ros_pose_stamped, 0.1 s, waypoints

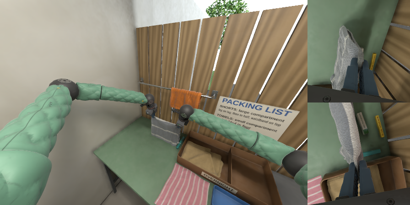R 826 -11 276, 37 14 -92, 89 -33 31, 5. L 908 217 276, 29 -11 -95, 90 -32 31, 5. Base. Camera 157 25 820, 86 22 -46, 25 -97 0
right_pose: {position: {x: 0.8263, y: -0.0115, z: 0.2760}, orientation: {x: 0.792, y: 0.577, z: 0.195, w: 0.052}}
right_gripper: {position: 0.0053}
left_pose: {position: {x: 0.9077, y: 0.2170, z: 0.2760}, orientation: {x: 0.808, y: 0.569, z: 0.088, w: 0.127}}
left_gripper: {position: 0.0053}
base: {forward: 0.0000, left: 0.0000, turn_left: 0.000}

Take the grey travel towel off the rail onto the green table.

right_pose: {position: {x: 0.8204, y: -0.0089, z: 0.2647}, orientation: {x: 0.788, y: 0.580, z: 0.197, w: 0.054}}
right_gripper: {position: 0.0000}
left_pose: {position: {x: 0.9029, y: 0.2210, z: 0.2650}, orientation: {x: 0.808, y: 0.569, z: 0.091, w: 0.126}}
left_gripper: {position: 0.0000}
base: {forward: 0.0001, left: -0.0002, turn_left: 0.000}
